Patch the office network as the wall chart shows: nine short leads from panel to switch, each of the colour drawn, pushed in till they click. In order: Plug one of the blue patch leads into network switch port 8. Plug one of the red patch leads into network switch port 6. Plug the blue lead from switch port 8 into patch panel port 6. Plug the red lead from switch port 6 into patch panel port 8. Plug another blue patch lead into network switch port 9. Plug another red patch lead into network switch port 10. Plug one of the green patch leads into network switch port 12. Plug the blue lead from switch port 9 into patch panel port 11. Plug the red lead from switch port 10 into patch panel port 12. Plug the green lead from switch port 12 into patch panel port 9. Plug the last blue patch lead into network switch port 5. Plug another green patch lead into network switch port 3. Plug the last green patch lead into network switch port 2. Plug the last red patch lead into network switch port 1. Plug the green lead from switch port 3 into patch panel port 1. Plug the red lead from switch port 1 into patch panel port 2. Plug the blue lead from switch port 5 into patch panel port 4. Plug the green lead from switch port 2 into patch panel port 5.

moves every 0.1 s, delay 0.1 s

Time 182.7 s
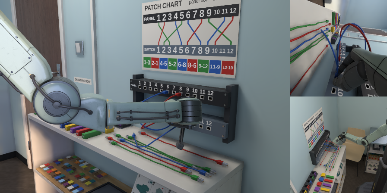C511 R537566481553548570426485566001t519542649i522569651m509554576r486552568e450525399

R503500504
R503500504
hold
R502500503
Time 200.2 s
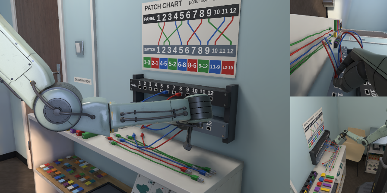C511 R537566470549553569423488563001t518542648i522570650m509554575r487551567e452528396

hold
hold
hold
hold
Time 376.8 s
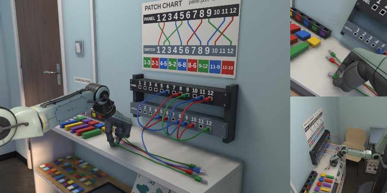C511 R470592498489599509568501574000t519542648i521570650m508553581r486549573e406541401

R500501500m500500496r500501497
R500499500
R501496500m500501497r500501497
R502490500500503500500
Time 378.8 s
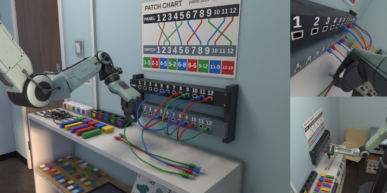C511 R489566503508599511577501436001t519542648i521570650m508554576r486551568e420524437

R509494506499513498500
R507497505499507499500
R504499504t503513496
R502500502
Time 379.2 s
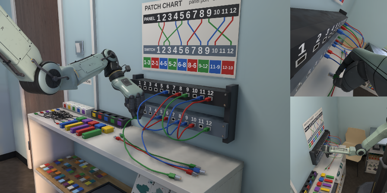C511 R493565505511599508568498427001t519543648i521570650m508554576r486551568e423518444

hold
hold
hold
R504499504
R508499509500501500500
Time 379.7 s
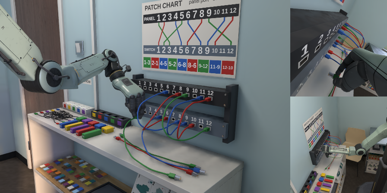C511 R493565505511599508568498427000t519543648i521570650m508554576r486551568e423517445

R510499511500502500500
R510500510
R506500506
hold
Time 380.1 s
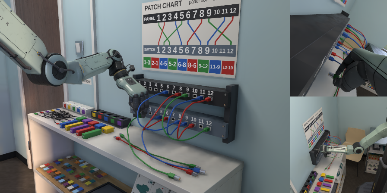C511 R497565510511599508567498426000t519543648i521570650m508554576r486551568e427511449

hold
hold
R502499502
R504499504500501501500
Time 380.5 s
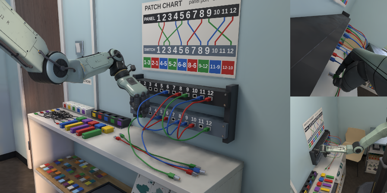C511 R497565510511599508567498426000t519543648i521570650m508554576r486551568e427511450

R506500506499501501500
R507500507498501501500
R506499506
R504499504
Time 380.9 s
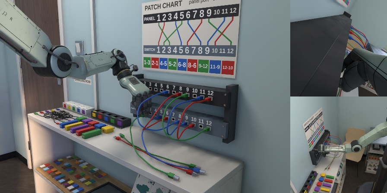C511 R500565513510599506566498425000t519543648i521570650m508554576r486551568e430504454

R502500501
hold
R500499500t504512497
hold
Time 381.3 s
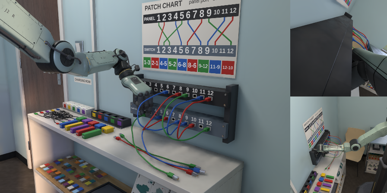C511 R501565513510599506566498425000t519543648i521570650m508554576r486551568e430503455

hold
R500500501
R501500501
R501500501
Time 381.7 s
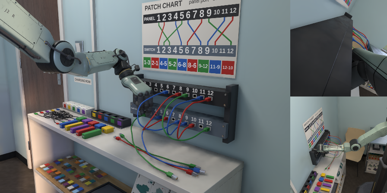C511 R501565514510599506566498425001t521542649i521570650m508554576r486551568e431503455

R501500501
R502500502t501512496
R502500502
R503499502500501500500
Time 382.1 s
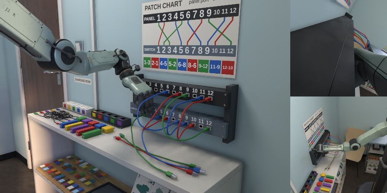C511 R501565514510599506566498425001t520542649i521570650m508554576r486551568e431501456

R503500503
hold
R502500502
hold
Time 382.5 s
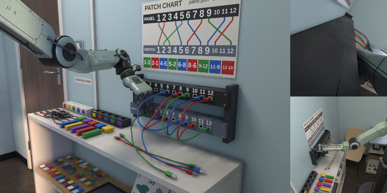C511 R502565515510599506565498424001t518542648i521570650m508554576r486551568e432499457

hold
hold
hold
Rt505512496
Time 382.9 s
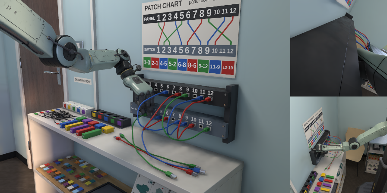C511 R502565515510599506565498424001t518542648i522570650m508554576r486551568e432499457

hold
hold
hold
hold
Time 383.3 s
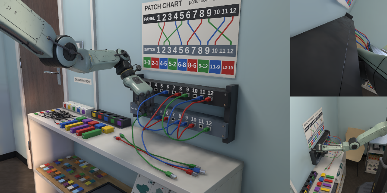C511 R502565515510599506565498424001t519542648i522570650m508554576r486551568e432499457

hold
hold
hold
hold
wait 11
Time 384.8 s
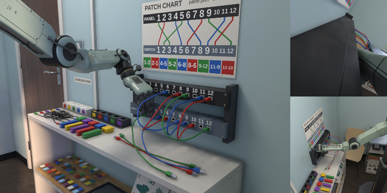C511 R502565515510599506565498424001t519542648i522570650m508554576r486551568e432499457

hold
hold
hold
hold
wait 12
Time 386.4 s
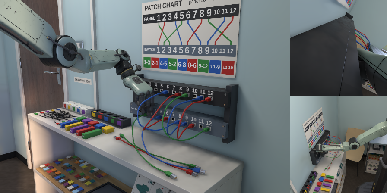C511 R502565515510599506565498424001t519542648i522570650m508554576r486551568e432499457

hold
R501500500t504515496i502485495
R502500501t504516495
R502499502t505516495
R503499503
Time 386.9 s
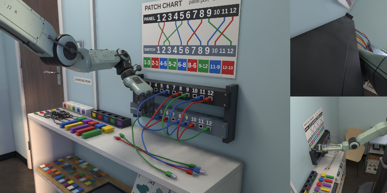C511 R503565515510599506565498424001t519542648i521570650m508554576r486551568e433498458

hold
R502499502
hold
hold
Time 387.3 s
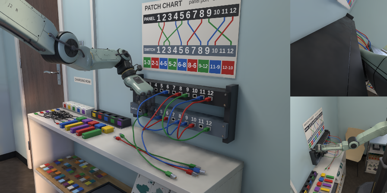C511 R503565516510599506565498424000t519542648i521570650m508554576r486551568e433496459

R501500501
hold
hold
hold
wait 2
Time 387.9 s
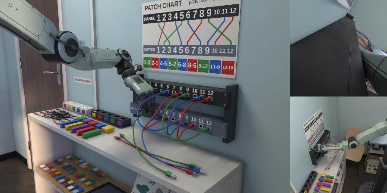C511 R503565516510599506565498424000t519542648i521570650m508554576r486551568e433496459

hold
hold
Rt505513497i502488496
Rt502505499i501495499
Rt500499500i500501500
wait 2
Rt501499500i500501500
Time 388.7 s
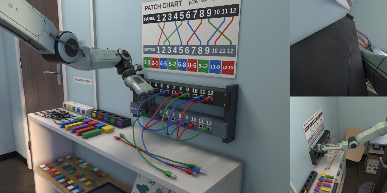C511 R503565516510599506565498424004t518540649i521572650m508554576r486551568e433496459

Rt501498500i500502500
Rt501494500i499506500m500500502r500499503
Rt501494500i499505500m500496505r500499506
Rt501494500i499503500m500500507r500499506
Rm500500505r500499507
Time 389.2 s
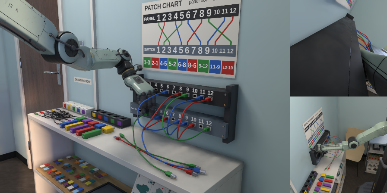C511 R503565516510599506565498424010t519535649i521577650m508552579r486550572e433496459

R498501499503501496500m500503506r500499506
R496502497506503491500m500500507r500498505
R495502495508504488500t500501500r500499503
R493502494511504484500t500502500
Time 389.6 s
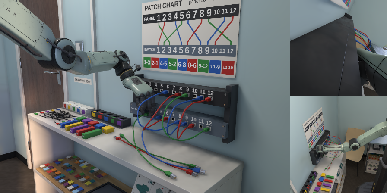C511 R503565516519597512563497422014t520533649i521577650m508553587r486549579e428506453

R492504493514506480500
R491505493517507478500t500502500m500500501
R491506493518507477500
R492506493516506477500
